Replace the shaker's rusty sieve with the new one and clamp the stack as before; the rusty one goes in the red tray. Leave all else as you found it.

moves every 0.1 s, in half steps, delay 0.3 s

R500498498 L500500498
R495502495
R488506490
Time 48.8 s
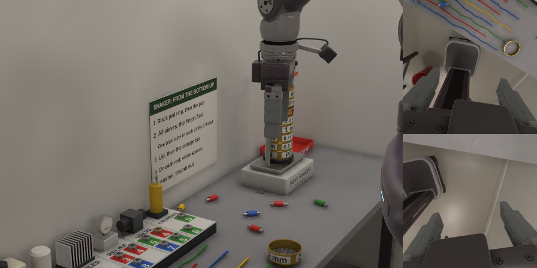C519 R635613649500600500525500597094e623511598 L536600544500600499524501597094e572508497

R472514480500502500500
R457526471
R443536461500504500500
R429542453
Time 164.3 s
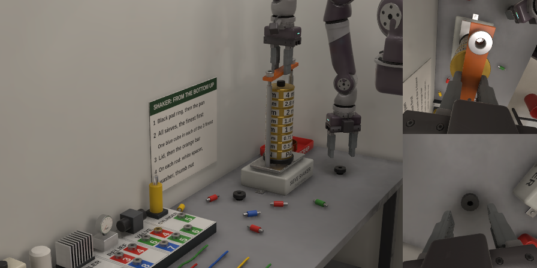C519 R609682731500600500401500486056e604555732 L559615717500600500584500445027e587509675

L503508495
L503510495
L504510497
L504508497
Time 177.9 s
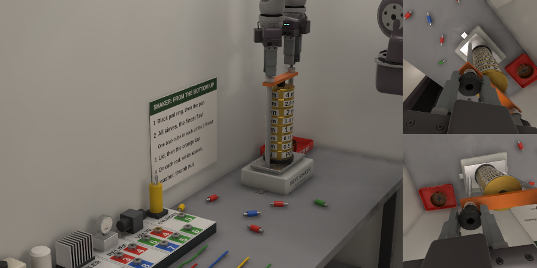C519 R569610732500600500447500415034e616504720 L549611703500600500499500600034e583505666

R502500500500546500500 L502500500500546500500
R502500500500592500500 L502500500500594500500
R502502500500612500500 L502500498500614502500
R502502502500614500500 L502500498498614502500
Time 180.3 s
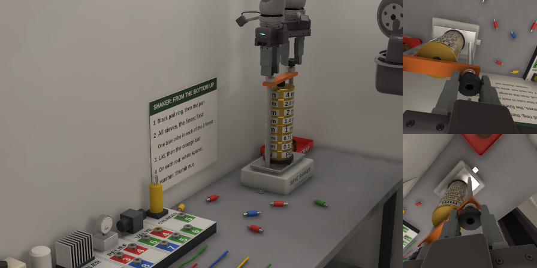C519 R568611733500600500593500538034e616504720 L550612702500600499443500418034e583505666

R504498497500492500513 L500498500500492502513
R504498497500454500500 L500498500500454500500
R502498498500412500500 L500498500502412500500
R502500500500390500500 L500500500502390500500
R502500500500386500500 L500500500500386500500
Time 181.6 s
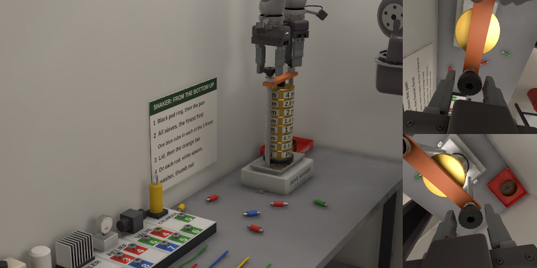C519 R568611733500600500435500576047e617504720 L549611703500600500596500472047e583505666

R502498498500386500500 L502498498500386500500
R502498500500386500500 L502498500500386498500
R502498500502386500500 L502498500502386500500
R502498500502386500500 L502498500502386500500
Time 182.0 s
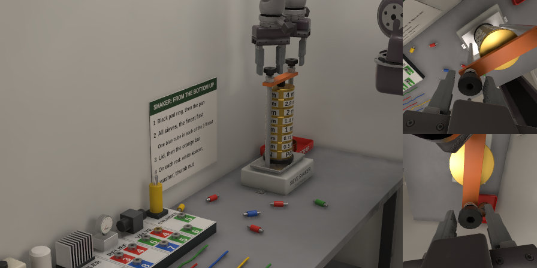C519 R568611733500600500400500502047e617504720 L549611702500600500585500552047e583505666

R502498498500386500500 L502498498500386500500
R502498498500394500500 L502498498500394500500
R502498500500434500500 L502498500500434500500
R502498500500482500482 L504498499502482500483
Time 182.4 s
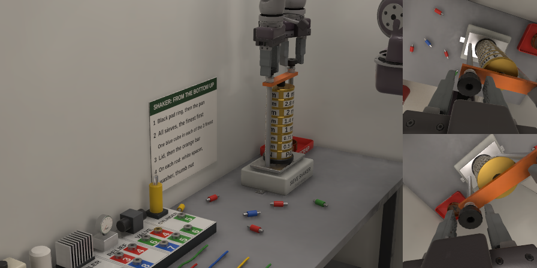C519 R568611733500600500425500434047e616504720 L549611702500600500528500596047e583505666

R502498500500542502500 L502498500500542500500
R504498497500588502500 L502498500500590500500
R504498497500610500500 L502498500500612500493
R504498497498616500492 L502498498500614500500
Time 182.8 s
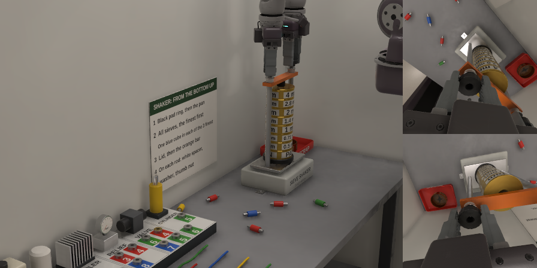C519 R568611733500600500430500429035e617504720 L549611703500600500521500598034e583505666

R504498497498616500500 L502498498500614502504
R504498497498614500500 L502498498500614502500
R504498497500614500500 L502498498498614502500
R504498499500614500500 L502498498498614502500
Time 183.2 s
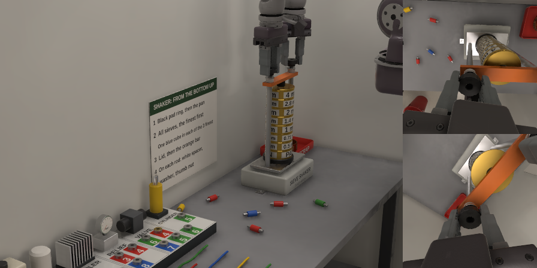C519 R568611733500600500400500494035e617504719 L549611703500600500581500559034e583505666

R504498499500614502500 L500498498500614502500
R504498499500614502500 L500498498500614502500
R504498497500614500500 L500498498498614502500
R504498497500614500500 L500498498500614502500
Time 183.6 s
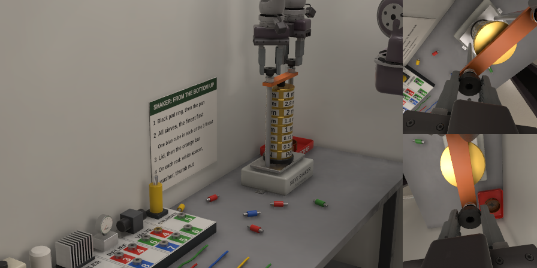C519 R568611733500600500429500570035e617504720 L550611703501600500598499480034e583505666

R504498499500614500500 L500498498500614502500
R504498499500614500500 L500498498501614504500
R504498497500614500500 L500498498501614504500
R504498497500614500500e494496501 L500498498500616502500e502502500
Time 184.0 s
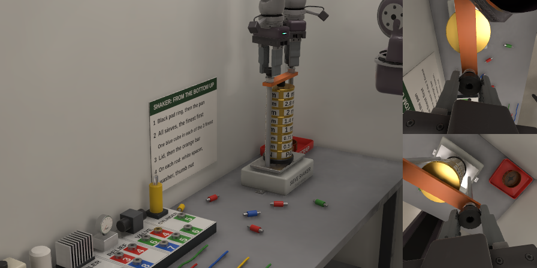C519 R568611733500600500514500599035e617505720 L550611703501600499542499409034e583505666

R504498499500614500500 L498498498500616502500
R504498499500606500500 L498498498502606502500
R504498499500568500500 L498498500502568502500
R504498497500518500512 L500498500502518502513
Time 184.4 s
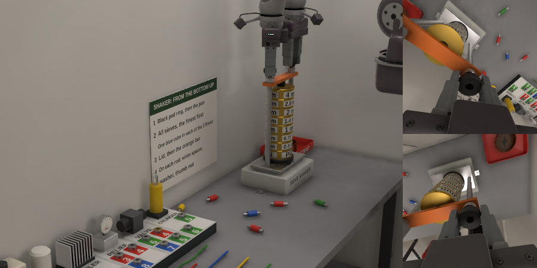C519 R568611733500600500583500556035e616504720 L550612702501600499460500408034e583505666

R504498497500458500500 L500498500502458502500
R502498500500412500500 L500498500502410502500
R502498500500390500500 L500498500502390500500
R502498500500386500500 L502498500500386500500
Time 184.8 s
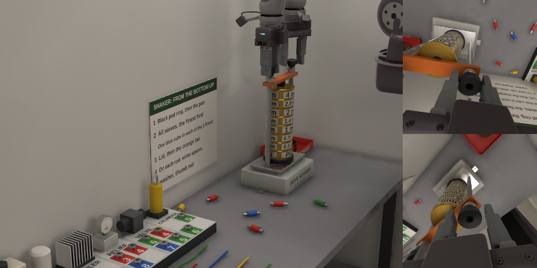C519 R569611732500600500582500558047e616504720 L549612702500600500462500407047e583505666

R502498500500386500500 L502498498500386500500
R502500500500386500500 L502498498500386500500
R502500498500386500500 L502498500502386500500
R502498498500386502500 L502498500502386500500
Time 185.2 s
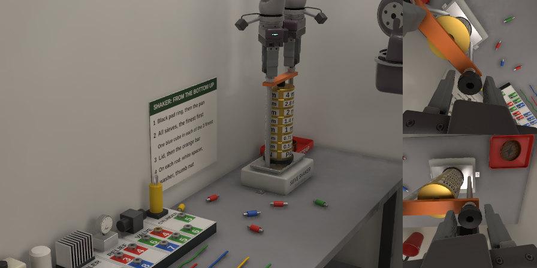C519 R568611733500600500512500599047e616504720 L549612702500600500543500410047e583505666

R502498498502386502500 L502498498500386500500
R502498500502386500500 L502498498500386498500
R502498500500386500500 L504498499500386498500
R502498500500386500500 L502500500500386500500
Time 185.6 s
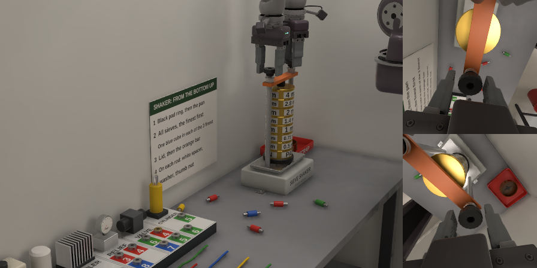C519 R568611732500600500434500576047e616504720 L549611702500600500596500472047e583505666

R502498500502386500500 L502500500500386500500
R502498498502386500500 L502498500502386500500
R502498498500386500500 L502498498502386500500
R502498500500386500500 L504498497500386500500
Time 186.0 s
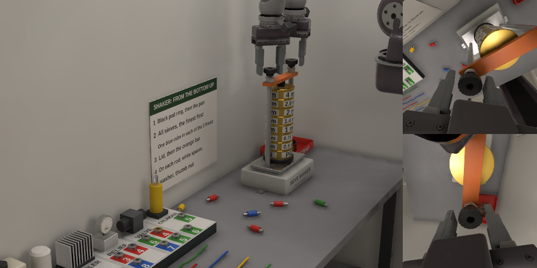C519 R568611733500600500401500512047e616504720 L549612703500600499590500543047e583505666

R502498500500386500500 L502498500500386500500
R502498500500394500500 L502498500502394500500
R502498500500434500500 L502498498502434500500
R502498498500474500500 L502498498500476500500
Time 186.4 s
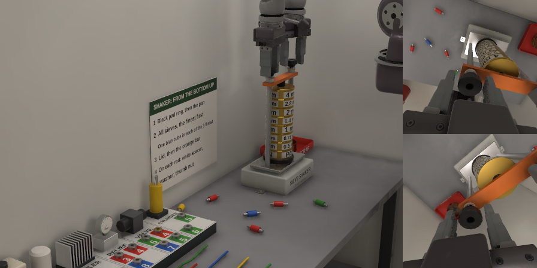C519 R568611733500600500425500434047e616504720 L549611703500600499528501596047e583505666

R502498498 L502498500500496500500
hold
R502498500500510502483 L502498500500508500482
R502498500500548502500 L502498498500548500500
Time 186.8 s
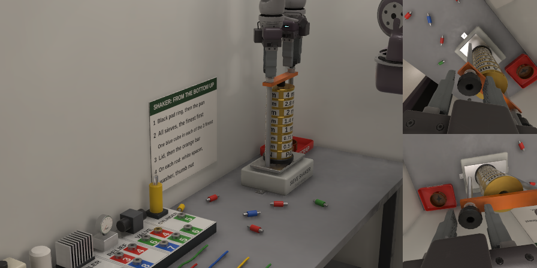C519 R568611732500600500448500415047e616504720 L549611703500600500498500600047e583505666

R502498500500588500500 L504498497500588500500
R502498500500610500500 L502500500500610500500
R502498500500614500491 L502500498500614502500
R502498500500614500500 L502500498500614502492
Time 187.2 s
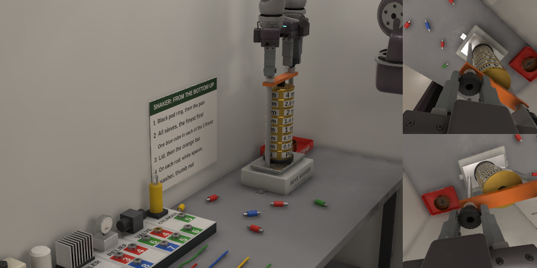C519 R568611733500600500423500436035e616504720 L549611703500600500530500595034e583505666

R502498500500614500500 L502500498498614500500
R504498499500614500500 L502500498498614500500
R504498499500614500500 L502500498498614502500
R504498499500614500500 L501500496498614502500
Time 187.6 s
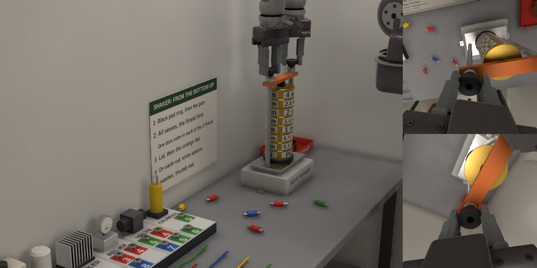C519 R568611733500600500403500525035e616504720 L549612703501600500595499532034e583505666

R504498499500614502500 L499500496498614502500
R504498499500614502500 L499498496500614502500
R504498499500614500500 L499498496500614502500
R504498499500614500500 L499498496501616504500
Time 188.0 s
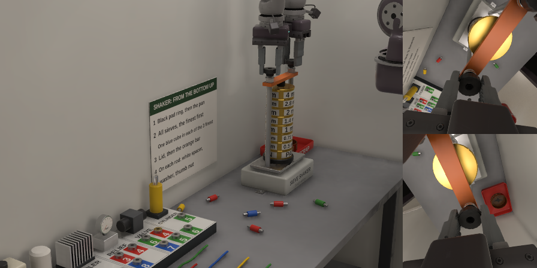C519 R568611733500600500453500588035e616504720 L550612703501600500587499451034e583505666

R504498499500614500500 L498498498501616504504
R504498499500614500500 L498498498501614504500
R504498497500616500500 L498498498501614504500
R504498497500614500500 L498498498500614502500
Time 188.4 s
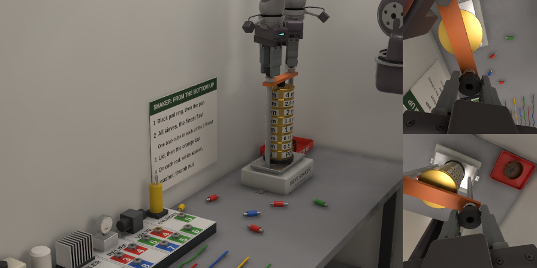C519 R568611733500600500535500594035e616504720 L550612703501600500521500402034e583505666

R504498497500606500500 L498498498500606502500
R504498497500568500500 L498498500500568502500
R504498497500518500512 L498498500500518502513
R504498497500458500500 L498498500502458502500
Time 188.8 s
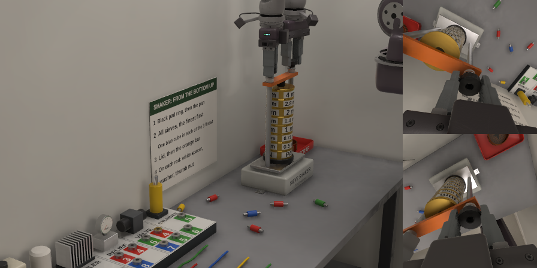C519 R568611733500600500591500542035e616504720 L550612702501600499447500415034e583505666

R502498498500412500500 L500498500502410502500
R502500500500390500500 L502500498500390500500
R504500499500386500500 L502498498500386500500
R504498499500386500500 L502498500500386500500
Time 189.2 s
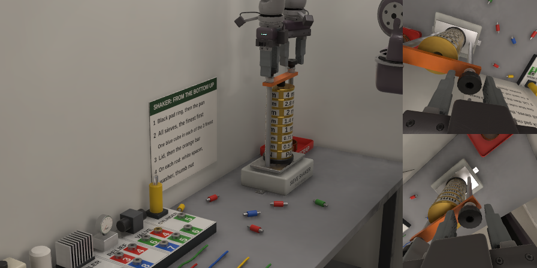C519 R568611733500600500568500573047e616504720 L549612703500600500482500402047e583505666

R502498498500386500500 L504498499500386500500
R502498498500386500500 L504498499500386500500
R502498500502386500500 L502498498500386500500
R502498500502386500500 L502500498502386500500
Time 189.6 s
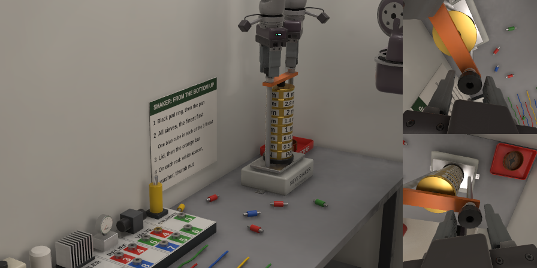C519 R568611733500600500502500600047e616504720 L549612703500600500552500415047e583505666

R502498498500386500500 L502500500502386500500
R502498498500386500500 L502498500500386498500
R502498500500386500500 L502498500500386498500
R502500500500386500500 L502498498500386500500
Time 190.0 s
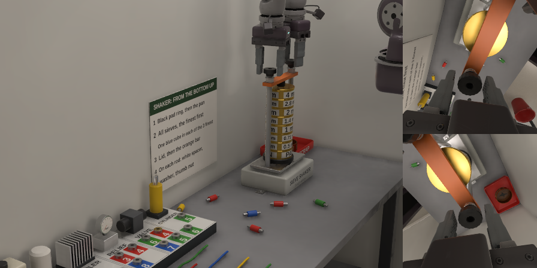C519 R568611732500600500427500568047e616504720 L549612702500600500598500482047e583505666

R502500500500386500500 L504498497502386500500
R502498500500386500500 L504498499502386500500
R502496498500386502500 L502498500500386500500
R502498498500386502500 L502498500500386500500
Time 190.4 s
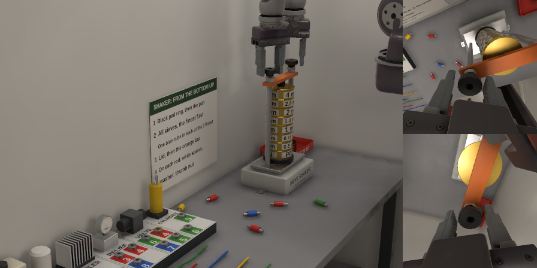C519 R568611733500600500400500491047e616505720 L549612702500600500579500561047e583505666

R504498499502394500500 L502498498502394500500
R502498500502432500500 L502498498502434500500
R502498498500482500483 L502498498500482500482
R502500500500544500500 L502498500500542500500
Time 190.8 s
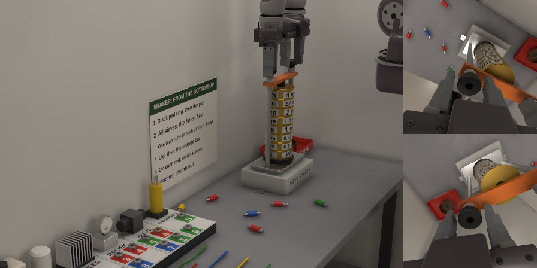C519 R569611733500600500443500418047e616504720 L549612702500600500503500600047e583505666

R502500500500590500500 L502500500500590500500
R502498500500610502491 L504500497500612500500
R502498500500614502500 L504500497498614500500
R502498500500614500500 L504500497498614502492
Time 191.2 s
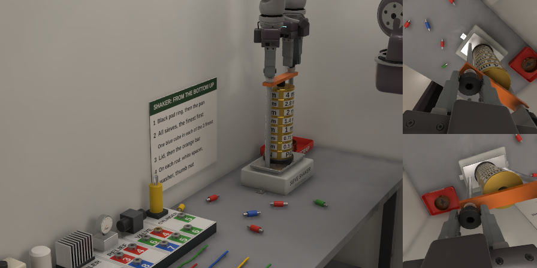C519 R568611732500600500417500445035e616505720 L549612703500600500540500591034e583505666

R502498500500616500500 L502500498500614502500
R502498500500614502500 L502500498498614500500
R504498499500614502500 L502500498498614502500
R504498499500614502500 L502500498498614502500
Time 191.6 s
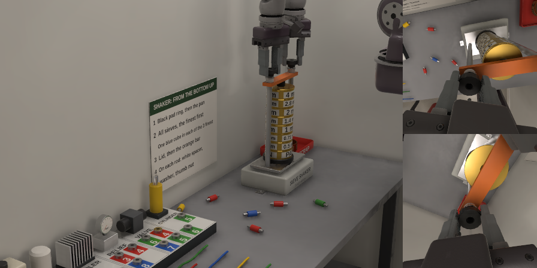C519 R568611732500600500403500525035e616505720 L549612703500600501595499531034e583505666

R504498499500614502500 L502500498498614502500
R504498499500614502500 L502500498498614502500
R504498499500614500500 L502500498500614502500
R504498499500614500500 L502500498500614502500
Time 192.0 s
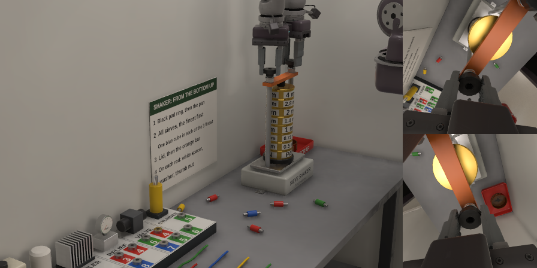C519 R568611733500600500454500589035e616505720 L550612703501600500587499451034e583505666

R504498499500614500500 L502500498500614502500
R504498499500614500500 L502500498500614502500
R504498497500614500500 L502500498501616504500
R504498497500614500500 L502500498500616502500
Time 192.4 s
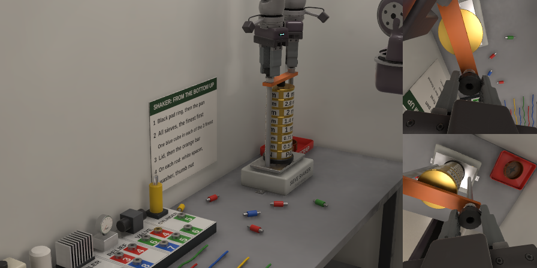C519 R568611733500600500525500597035e616505720 L550612703501600499532499405034e583505666

R504498497500606500500 L502500498500606502500
R504498497500568500500 L502498500502568500500
R504498497500526500500
hold
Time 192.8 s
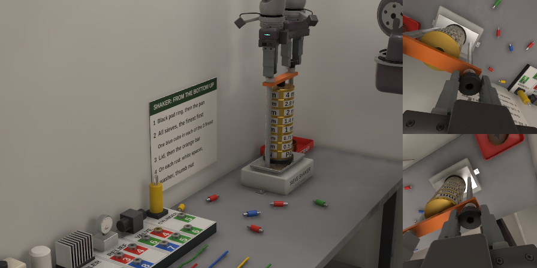C519 R568611733500600500590500543035e616505720 L550612702500600499447499415034e583505666

hold
R504498497500454500512 L502498500500454500513
R504498497500406500500 L502498500502408500500
R504498497500386500500 L502500498502388500500
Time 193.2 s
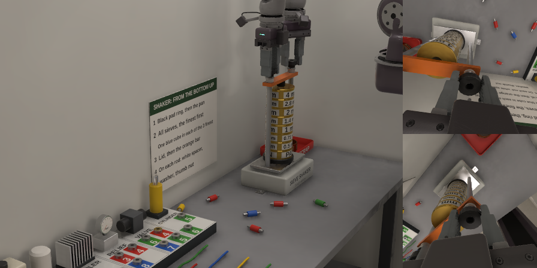C519 R568611733500600500591500541035e616505720 L550612702500600499446500416040e583505666

R502500498500386500500 L502500498502386500500
R502500500500386500500 L502498500500386500500
R502498500500386500500 L502498500500386500500
R502498500500386500500 L502498500500386500500
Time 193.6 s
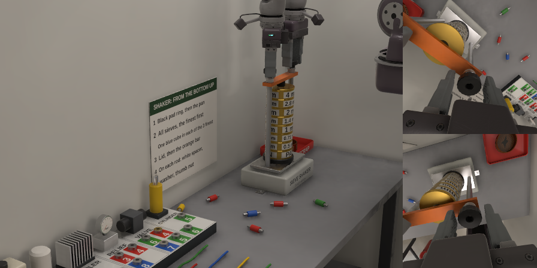C519 R569611732500600500542500591047e616505720 L550612702500600500513500401047e583505666

R502498498500386500500 L502498498502386500500
R502498498502386500500 L502498498502386500500
R502498498502386500500 L502498498500386498500
R502498500500386500500 L502498500500386498500
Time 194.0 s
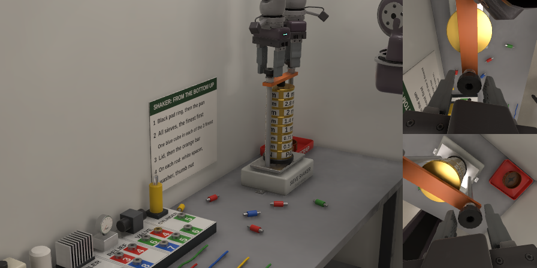C519 R568611733500600500452500588047e616505720 L549612702500600500588500452047e583505666

R502498500500386500500 L502498500500386500500
R502498500500386500500 L502498500502386500500
R502500500500386500500 L502498500502386500500
R502500500500386500500 L502498498500386500500
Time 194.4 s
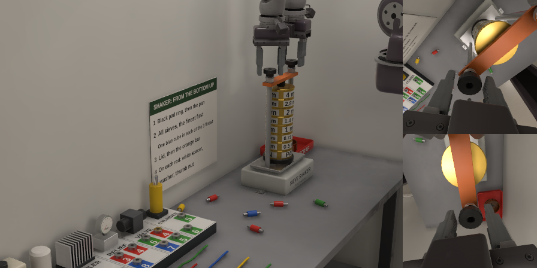C519 R568611733500600500403500523047e616505720 L549612702500600500594500533047e583505666

R502498498500386500500 L502500498500386500500
R502498498500386502500 L502500500502386500500
R502498500500394502500 L502498500502394500500
R504498499500434500500 L502498500500432500500
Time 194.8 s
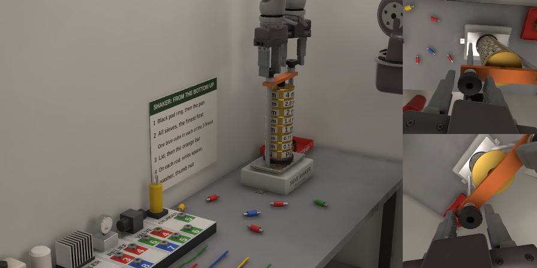C519 R568611733500600500413500451047e616505720 L549612702500600499548501588047e583505666

R502498500500482500483 L502498500500482500482
R502498500500542500500 L502498498500542500500
R502498498500590500500 L502498498500590500500
R502498500500612500491 L502498498500612500500
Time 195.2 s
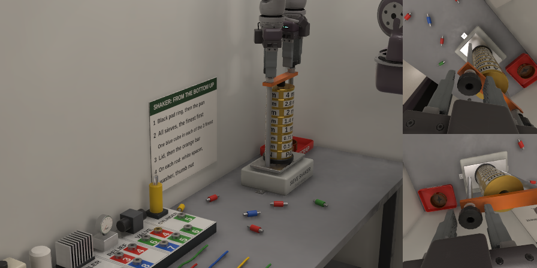C519 R568611733500600500443500418035e616505720 L549612703500600500504500600035e583505666

R502498500500614500500 L502498498500616500500
R502498500500614500500 L502498498500614500492
R502498500500614500500 L502498498498614502500
R504498499500614500500 L502498498498614502500
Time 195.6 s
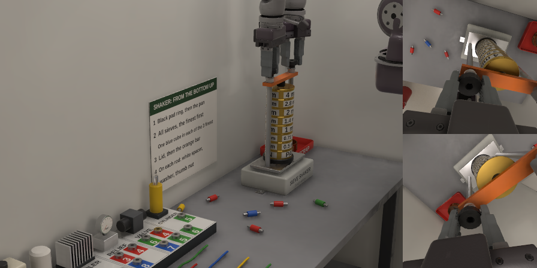C519 R568611733500600500404500473035e616505720 L549612703500600500567500575035e583505666

R504498499500614500500 L502498498498614502500
R504498499500614500500 L502498498498614502500
R504498499500614502500 L502498498498614502500
R504498499500614502500 L502498498500614502500
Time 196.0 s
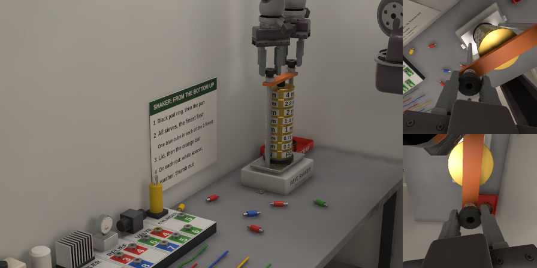C519 R568611733500600500416500554035e616505720 L550612703501600500600499501035e583505666

R504498499500614500500 L502498498500614502500
R504498499500614500500 L502498498500614502500
R504498499500614500500 L502498498501614504500
R504498499500614500500 L502498498501614504500
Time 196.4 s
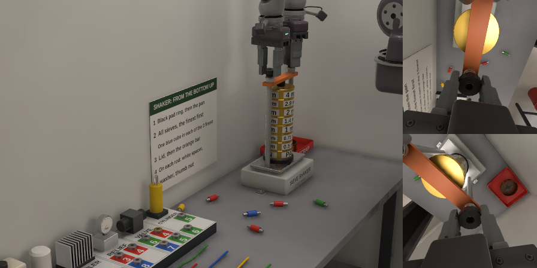C519 R568611733500600500494500600035e617505720 L550612703501600500559499420035e583505666

R504498497500614500500 L502498498500614502500
R504498497500614500500 L502498498500614502500
R504498497500606500500 L502498498500608502500
R504498497500568500500 L502498498500568500500
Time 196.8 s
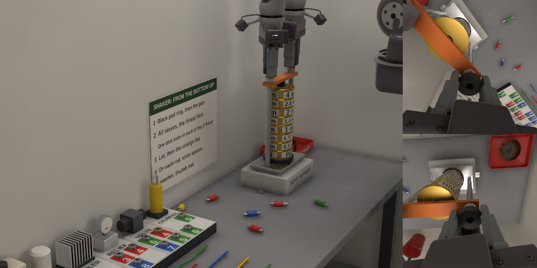C519 R568611733500600500562500578035e616505720 L550612702500600499491499400035e583505666

R504498497500518500512 L502498498500518500512
R504498497500458500500 L502498498500458500500
R502498498500412500500 L502498500502412500500
R502498500500390500500 L502498500502390500500
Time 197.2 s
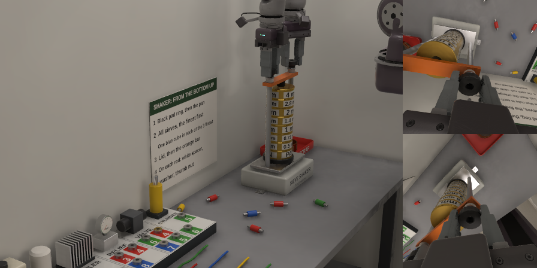C519 R568612733500600500590500543047e616505720 L550612702500600500448500415047e583505666

R502498500500386500500 L502498500500386500500
R502498500500386500500 L502498500500386500500
R502498500500386500500 L502498500500386500500
R502498500500386500500 L502498498500386500500
